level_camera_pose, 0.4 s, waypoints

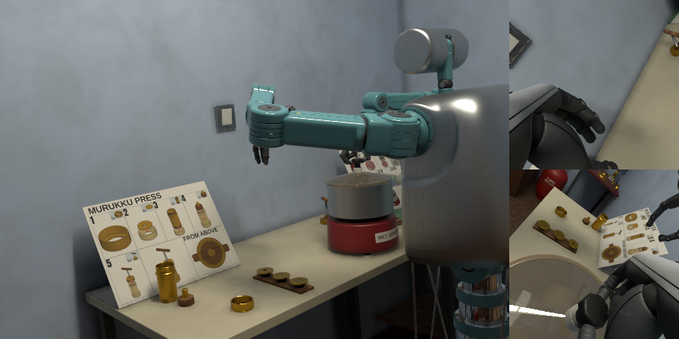R 309 256 1678, 1 100 1, -92 1 -38, 17, tips 16 24 107, 17 68 107, 6 43 66. L 8 201 1616, 0 100 -1, 28 -1 -96, 34, tips 15 -22 125, 24 -72 125, 6 -71 126. Base. Camera 528, -1 14 99, 100 10 0
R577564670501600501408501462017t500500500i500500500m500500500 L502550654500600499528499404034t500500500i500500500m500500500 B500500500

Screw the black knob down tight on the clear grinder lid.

R578564669501600500409501541002t501505498i501492498m500501498
